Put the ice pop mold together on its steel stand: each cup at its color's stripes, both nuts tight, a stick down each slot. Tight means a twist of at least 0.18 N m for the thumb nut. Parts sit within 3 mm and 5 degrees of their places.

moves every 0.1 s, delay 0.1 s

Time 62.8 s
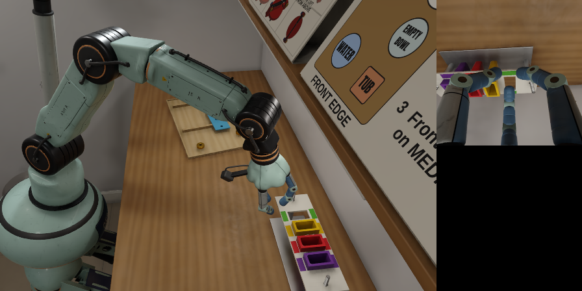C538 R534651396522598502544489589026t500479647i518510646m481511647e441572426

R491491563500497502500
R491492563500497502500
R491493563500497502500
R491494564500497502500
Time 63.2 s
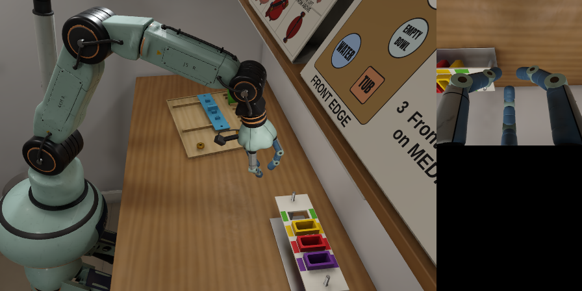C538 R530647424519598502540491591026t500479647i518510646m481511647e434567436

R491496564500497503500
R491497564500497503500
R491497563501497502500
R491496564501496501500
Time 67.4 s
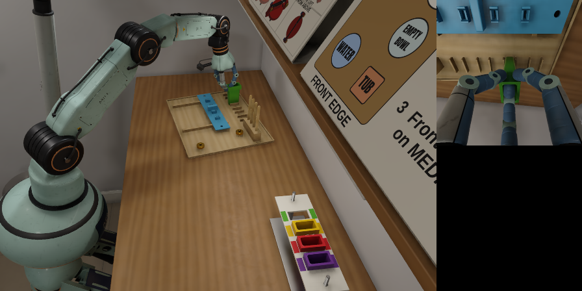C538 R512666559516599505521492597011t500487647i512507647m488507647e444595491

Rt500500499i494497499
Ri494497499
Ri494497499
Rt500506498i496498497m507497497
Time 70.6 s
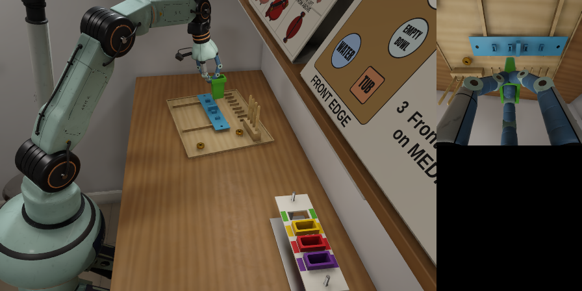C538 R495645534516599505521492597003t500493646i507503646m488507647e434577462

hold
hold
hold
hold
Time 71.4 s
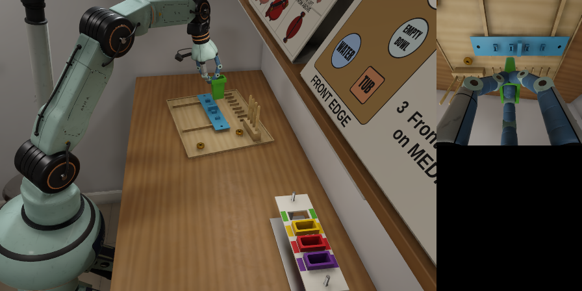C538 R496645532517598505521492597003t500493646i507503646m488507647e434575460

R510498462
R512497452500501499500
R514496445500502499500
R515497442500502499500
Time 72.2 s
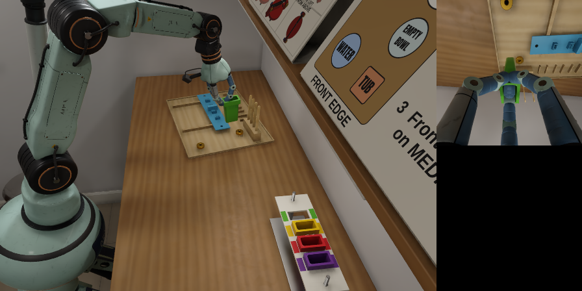C538 R507643489521598505525490596003t500493646i507503646m488507647e426564437

R515497441500503498500
R515497440500503497500
R515497440500503497500
R516497440500503498500
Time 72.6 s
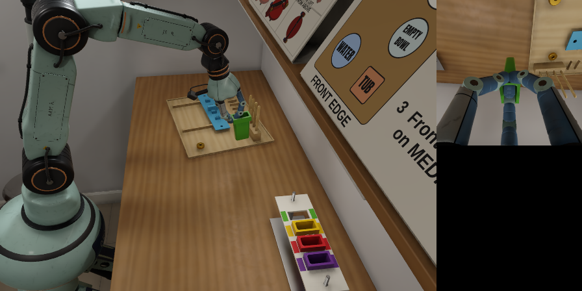C538 R513642463524597505529488595003t500493646i507503646m488507647e421560428

R516497441499503498500
R516497440499503497500m512491493
R515497440500503497500
R516497440500503498500
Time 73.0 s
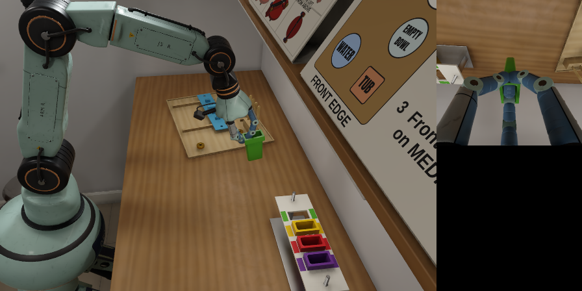C538 R520641433528596505533486593003t500493646i506503646m488507647e419559423

R516497440500503498500
R516498440500503498500
R516498441500503498500
R518499444499503498500
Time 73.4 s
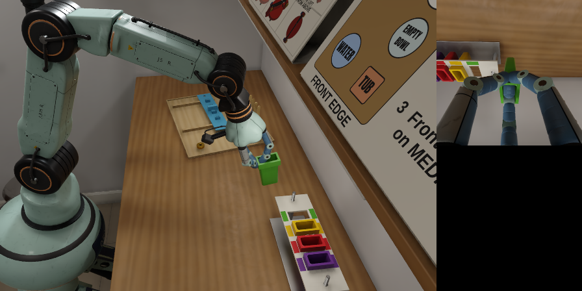C538 R527639406531595505536484592003t500492646i506503646m488507647e425561419

R522501452499502498500
R525504465500502498500
R525506481
R520506494
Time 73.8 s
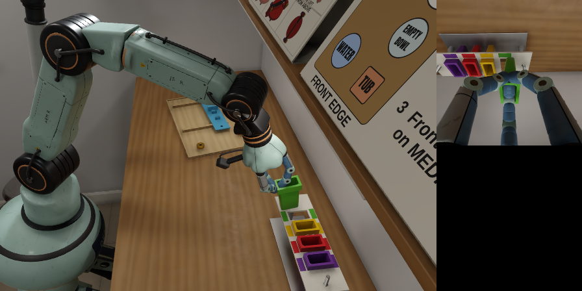C538 R536640391533594504538483591003t500492646i506503646m488507647e433565415

R511503500
hold
R500500500
hold
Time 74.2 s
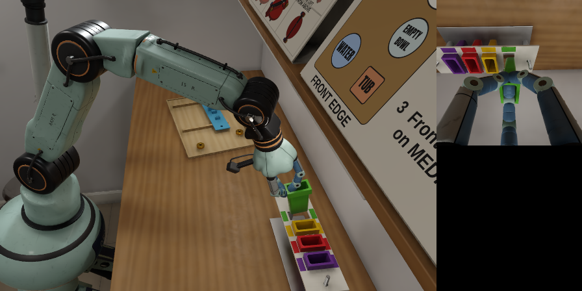C538 R540642390533594504538483591003t500492646i506503646m488507647e438568413

hold
R501503500498500500500
R501507500496501500500
R501511500
R502513500499500500500
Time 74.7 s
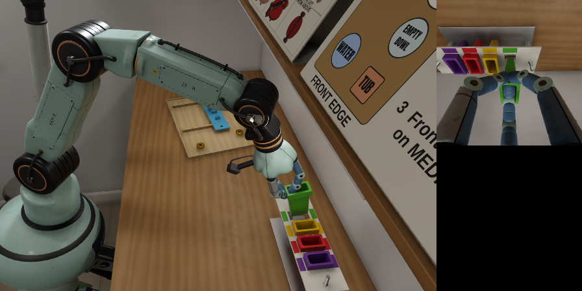C538 R541644390533594500539486591003t500492646i506503646m488507647e438568414

R503515500
R504517500500500501500
R504517501499500503500
R505516501499500504500
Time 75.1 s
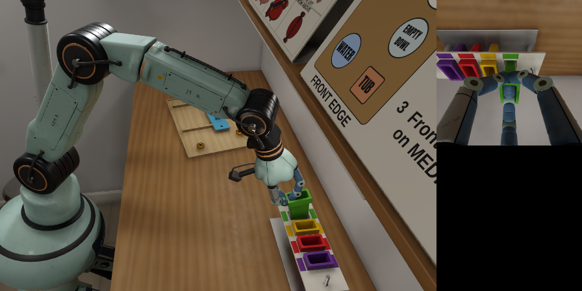C538 R542650390532595500539487591003t500492646i506503646m488507647e441570413

R505515501499500505500
R505513500499500506500
R504511500500500507500
R503510500499500506500
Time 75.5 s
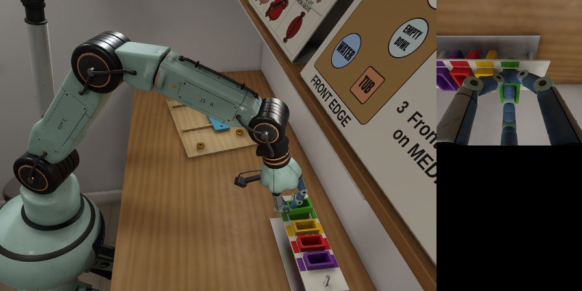C538 R544657390523597498540492591003t500492646i506503646m488507647e449576412

R502509501499500505500
R502507501500500504500
R501505500
R500503500
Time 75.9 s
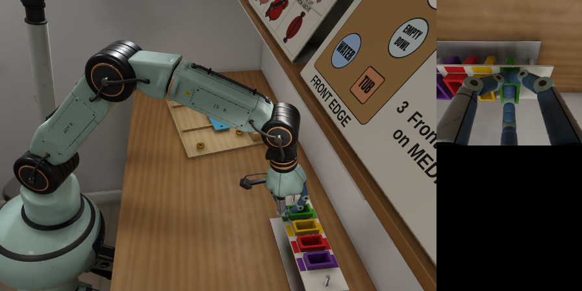C538 R545661390516599498541495591003t500492646i506503646m488507647e453579411

R499502500
hold
hold
Rt500504498i495498497m506496497
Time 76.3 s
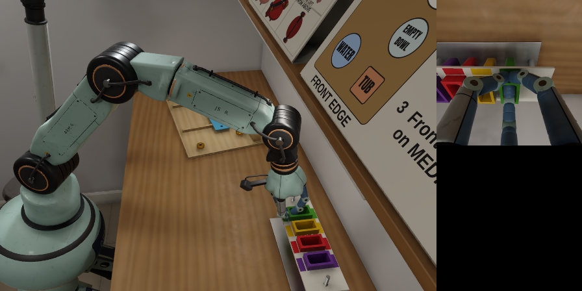C538 R545661390516599498541495591003t500492646i506503646m488507647e453579411

Rt500499500i499500500m501500500
Rt500498500i502501500m498501500
Rt500496500i504502500m496502500
Rt500488500i510506500m492505499
Rt500474500i521513501m481511499
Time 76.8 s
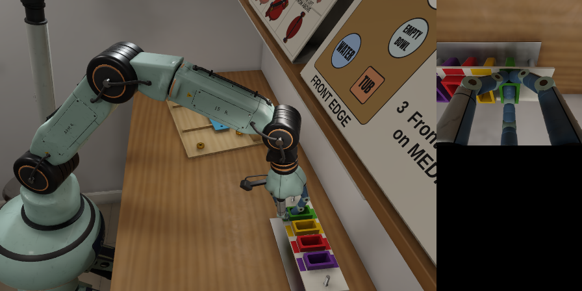C538 R545661390516599498541495591009t500489646i509504646m485509647e453579411

Rt500470500i528517500m474515499
Rt500474500i526516500m480511500
Rt500486500i521513499m489506500
Ri515509499m497502500
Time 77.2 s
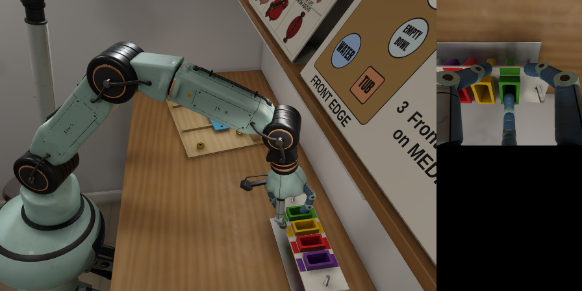C538 R545661390516599498540495591064t500460646i533519646m463521647e453579411

Ri504502500
Ri498498501
R498494500i495497501
R494483500
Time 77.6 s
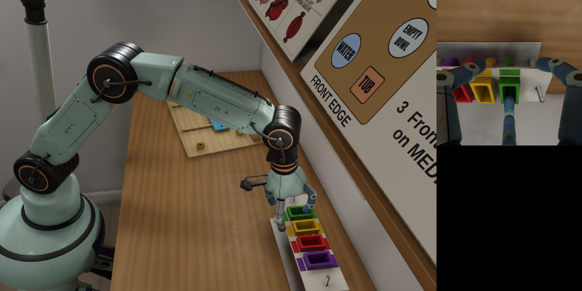C538 R545661390516599498540495591078t500454646i544525646m460523647e453579411

R485480502
R475487507500499501500
R472495520
R475500538500499502500
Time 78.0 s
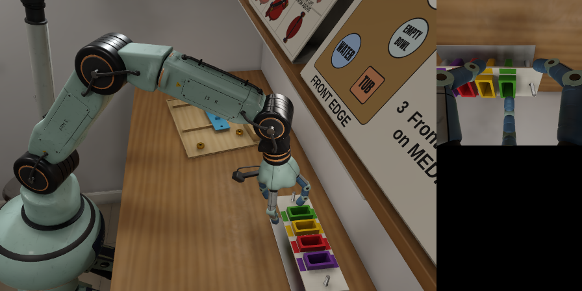C538 R537655393516599498540495592076t500454646i540523647m460523647e443571414

R479504552499498502500
R482506559499498502500
R483506562500498503500
R483506562501497503500
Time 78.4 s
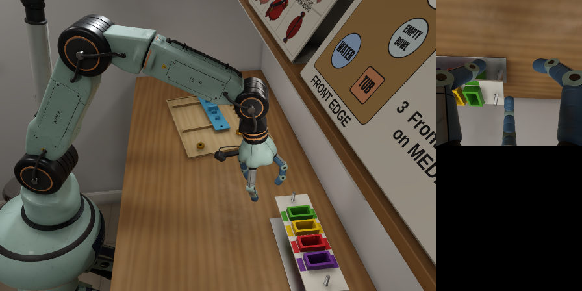C538 R528657416514599497538497593076t500454646i540523647m460523647e436567422

R483506562501497503500
R483506563500498503500
R483506562501498503500
R483506562501497502500
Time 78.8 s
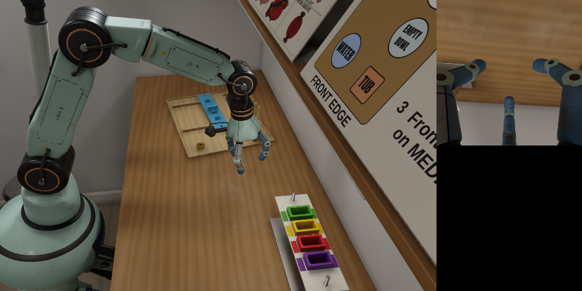C538 R521659440511599497535499594076t500454646i540523647m460523647e435566427

R484506562501497502500
R484506563501497503500
R484506562501497503500
R483506562501497503500
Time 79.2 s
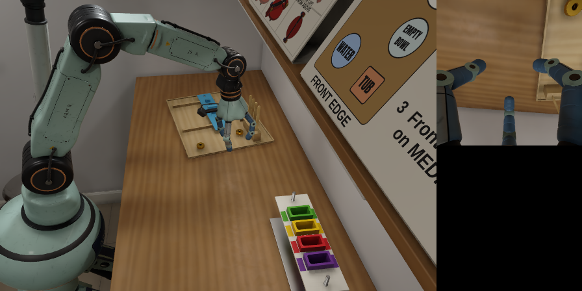C538 R514661468507600498531500595076t500454646i540523647m460523647e436568435

R483506562501497502500
R483507563501497502500
R484507562501497502500
R484506561501498502500
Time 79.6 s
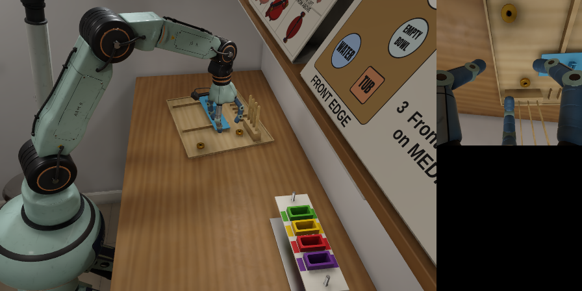C538 R506665499504600498526501597076t500454646i540523647m460523647e440575450

R483506562501498502500
R483507563501498502500
R484508559501498502500
R486510551
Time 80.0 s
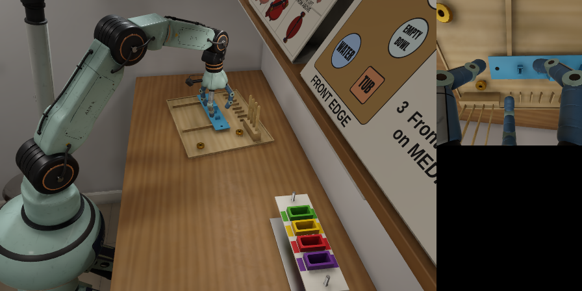C538 R499667523501600498523501597076t500454646i540523647m460523647e442583462

R490512538501499501500
R494515523
R497513511
R499506503
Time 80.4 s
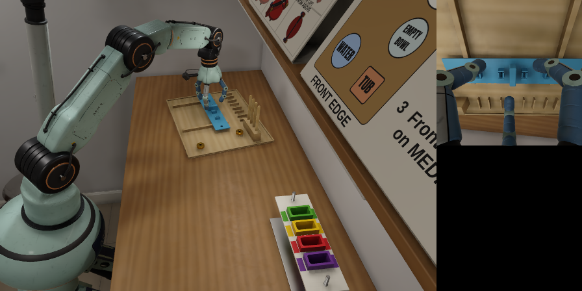C538 R495672541499600498522502598076t500454646i540523647m460523647e443593474

hold
hold
R500504500t500490500i508505500m491505500
R500509500
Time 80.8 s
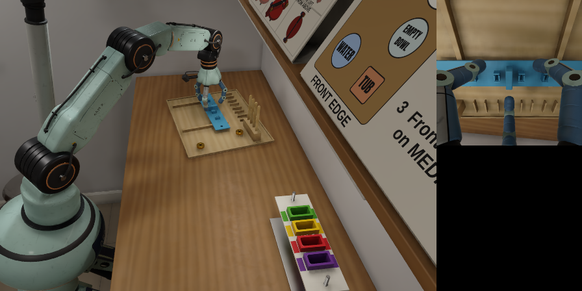C538 R494674542500600499522501598076t500454646i540523647m460523647e443593475

R501512499501500499500
R501513499
R500512499
R500512500
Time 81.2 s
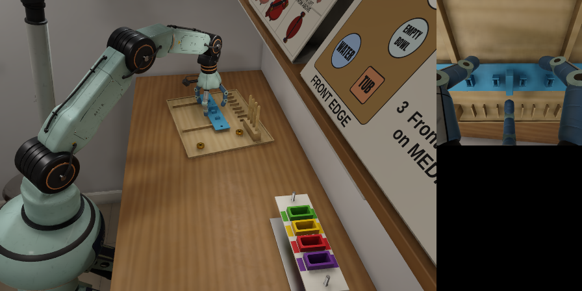C538 R495678541500600500522500598094t500445646i548528647m452528647e444594475

R500509500
R500506500
R500504500
hold
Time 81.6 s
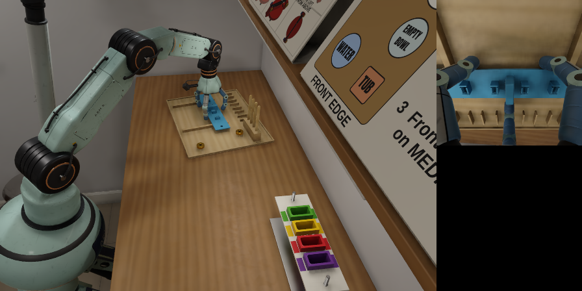C538 R495682541501600500522500598095t500444646i548528647m452528647e444595475

hold
hold
Rt500506500i496497500m504498500
hold
Ri496497500m504498500
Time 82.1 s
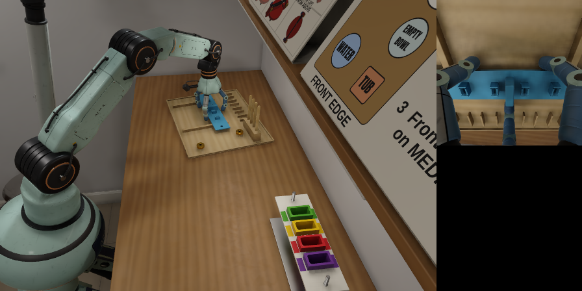C538 R495683541501600500522500598091t500447646i547527647m453527647e444595475

Rt500505500i496498500m504497500
Rt500505500i495498500m504497500
Ri495498500m504497500
Rt500505500i496498500m504498500
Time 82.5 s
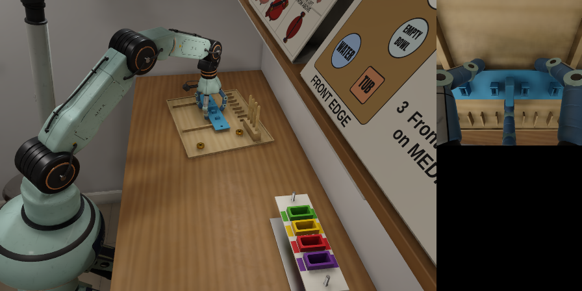C538 R495683541501600500522500598079t500453646i541524647m458524647e444595475

Rt500499500i496497500m500500499
Rt500499500i496497500
Ri496498500
Ri495498500
Ri495498500m501500501
Rt500503500i496499499m504498500
Rt500507499i493497498m509495499
Rt500510498i489494497m514493498
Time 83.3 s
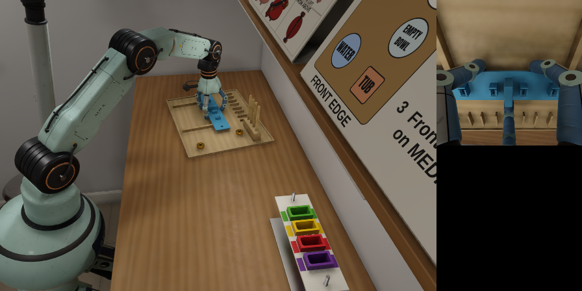C538 R495683541501600500522500598074t500455646i536520646m457524646e444595475

Rt500508499
Rt500509499i488495498m515492499
Rt500507499i488497498m515492498
hold
Ri489499498
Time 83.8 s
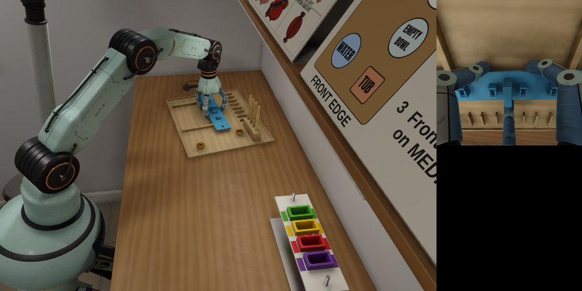C538 R495683541501600500522500598068t500460646i533516646m457524646e444595475

hold
R500493498
R501482495
R504475485
R507474470
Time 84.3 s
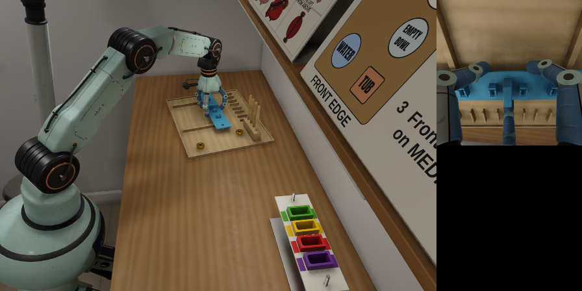C538 R495678540501600500522500598068t500460646i533516646m457524646e443591472

R510480455500501500500i489500498
R512486444500502500500
R513491440
R513492440499502500500
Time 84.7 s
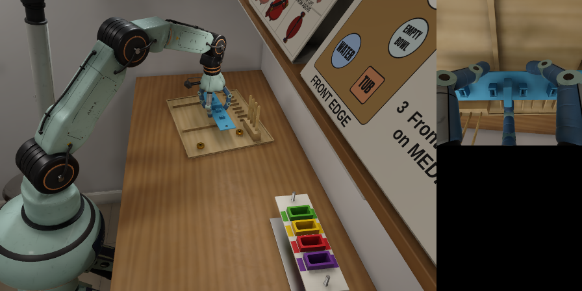C538 R499670519501600501523499597068t500460646i533517646m457524646e442579457

R513492440499502500500i488501498m515492498
R514492438499502500500
R514493439499502500500
R514493439499502500500i490496498
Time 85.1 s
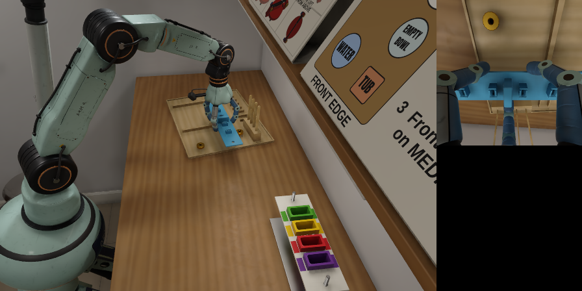C538 R504667495501600501526499597068t500460646i533518646m457524647e439573446

R513492439499502500500
R514492438499503500500
R514493439499503500500
R514493439499503500500
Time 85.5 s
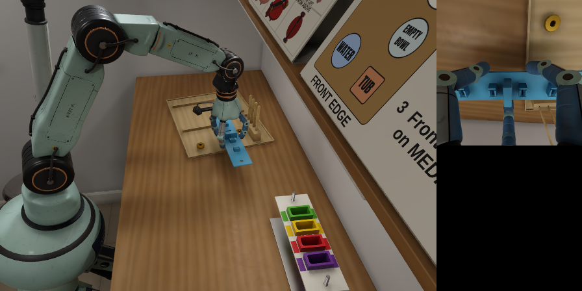C538 R511664465501600501530499595067t500460646i533516646m457524647e436568433

R514492439
R513493440499502500500i490499498
R514493439499503499500
R514493440499503499500
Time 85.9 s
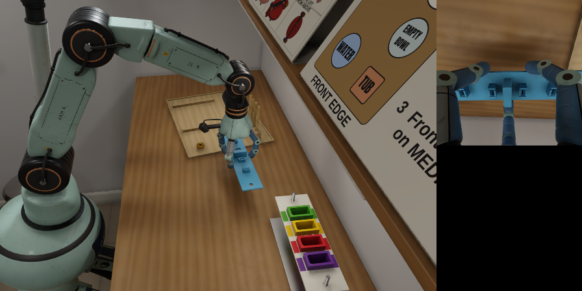C538 R516661438501600500533499594067t500460646i533516646m457524647e436567426

R514493438499502500500
R514493439499502500500
R514493439499502499500
R514493439499502500500
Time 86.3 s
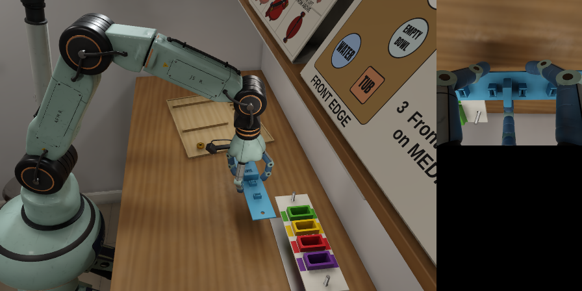C538 R521658414501600500536499593067t500460646i533516646m457524647e439568420

R514493440499503499500
R516494440500502498500i490500498
R520495448500502497500
R529497458500502494500i489500498
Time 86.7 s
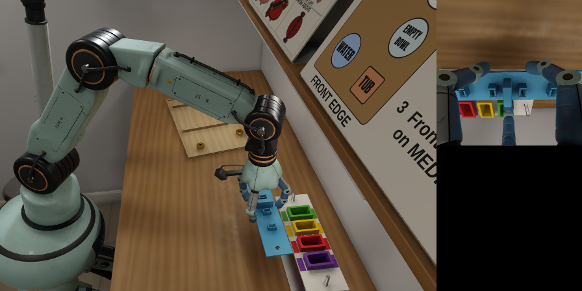C538 R528655384503600501539498592067t500460646i533516646m457524647e447575409

R537499474499501496500
R543501489499501501500
R540503499499501504500
R530503502499500503500
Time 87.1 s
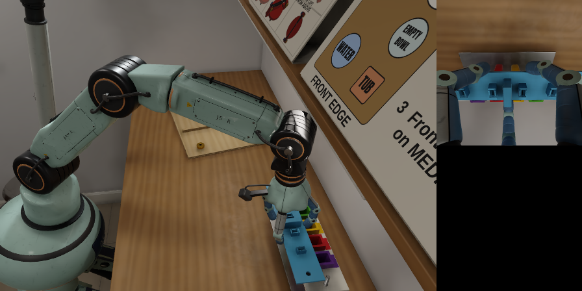C538 R545654374504600501541498591067t500461646i532516646m457524647e462591402

R518501503499500501500
R507500502
R501500501500500500500
R500500500
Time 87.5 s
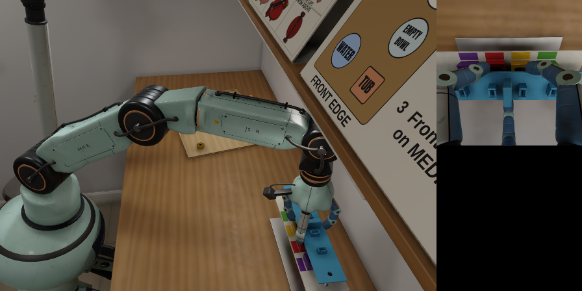C538 R551655375502600499541500591067t500461646i532516646m457524647e467598401

hold
hold
R499500501500500499500
R498502501
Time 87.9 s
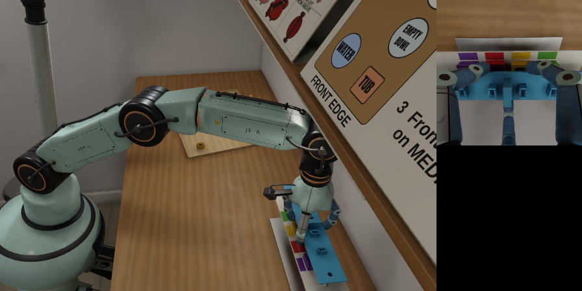C538 R551655375502600500541500591067t500461646i532516646m457524647e467597401

R498503500500499499500
R499504500
R500503500
R500504500
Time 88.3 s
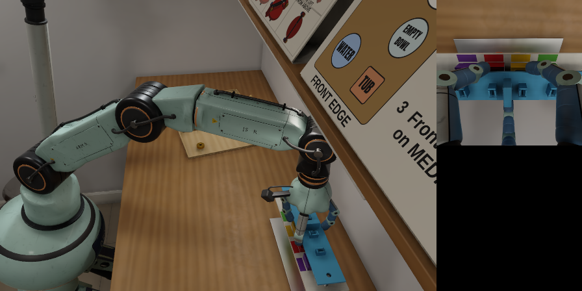C538 R550656375503600500540499592067t500461646i532516646m457524647e466596401

R500505500
R500504500
R500503500
hold
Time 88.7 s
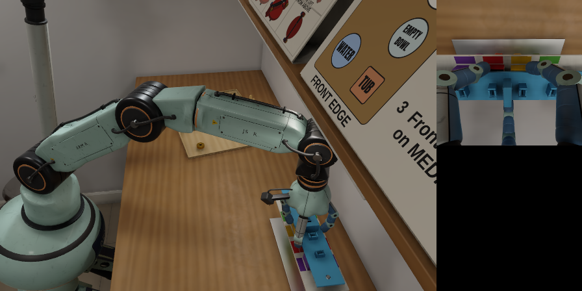C538 R551658375503600500540499592067t500461646i532516646m457524647e466596401

hold
R500500500
hold
Rt500503500i494500499m508496499
Rt500499500i499500500m500500501
Rt500498500i502501500m498501500
Rt500496500i504502500m497502500
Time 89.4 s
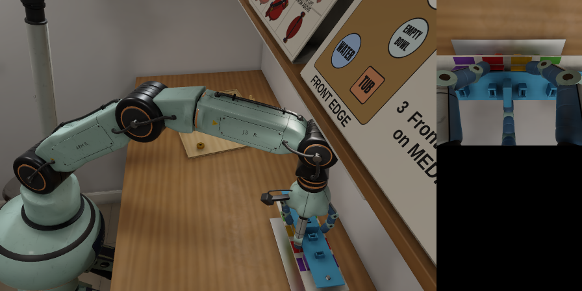C538 R551659375503600500540499592069t500460646i533517646m455524647e466596401

Rt500488500i514509500m492505499
Rt500487500i515510500m491507499
Ri511508500m496504499
Rt500495500m502500500
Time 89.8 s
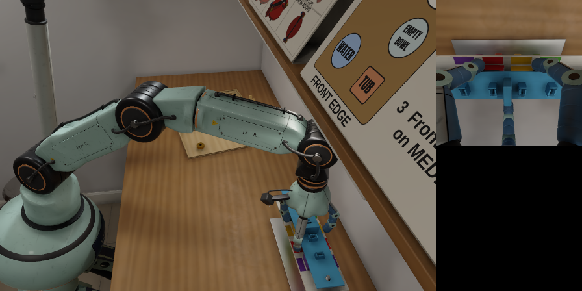C538 R551659375503600500540499592089t500450646i543523647m449528647e466596401

Ri501502500m505497500
hold
hold
hold
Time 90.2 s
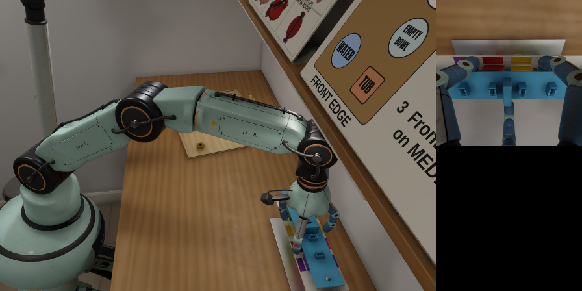C538 R551659375503600500540499592094t500445646i548527646m451528646e466596401

R500496500501500497500m501500500
R499490499501500493500
R497485498501500489500
R497486498502500486500
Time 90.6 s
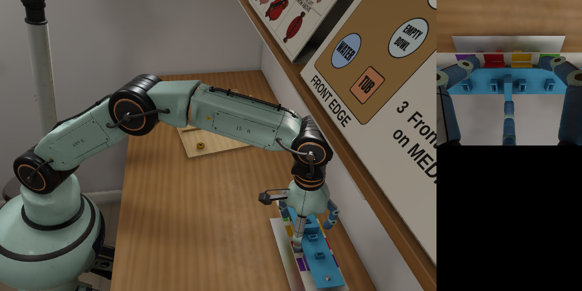C538 R550655375513599501540494592094t500445646i548527646m452528646e461589402

R497490498502500487500
hold
R500499500
hold
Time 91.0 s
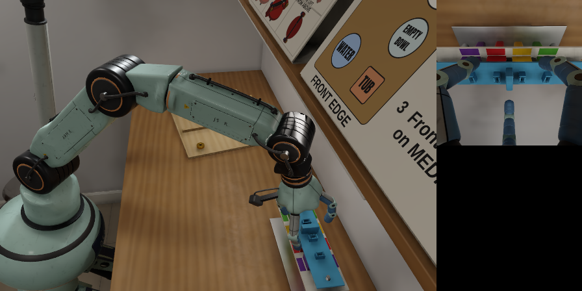C538 R550652374524597503539488591094t500445646i548527646m452528646e454582403

hold
R490492499501500495500t500512500i489494500m511494500
R479486497501500491500
R467491495500500496500t500512500i489494500m511494500
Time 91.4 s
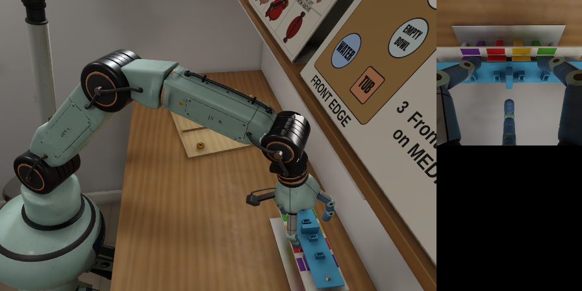C538 R548650374529596503538485591083t500451646i543525647m457525646e452579404

R460501495500500503500t500511500i490494500m510494500
R461506495499500506500t500511500i490494500m510494500
R467505496499500506500t500511500i490494500m510494500
R480503498t500505500i496498500m504498500
